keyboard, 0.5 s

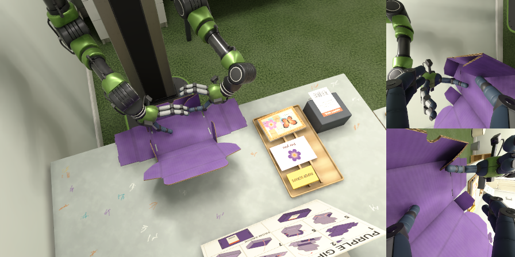R -131 900 513, 83 55 7, 54 -83 16, 119, tips 0 -69 146, 12 68 147, -12 68 147. L -88 887 593, -97 24 -7, 24 96 -10, 95, tips 0 56 145, 12 -55 147, -12 -56 146. Base. Camera 974, -7 88 47, 100 8 0

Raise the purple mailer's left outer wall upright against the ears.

R> z7 L> d71 r7 w5 i7 q8 j3
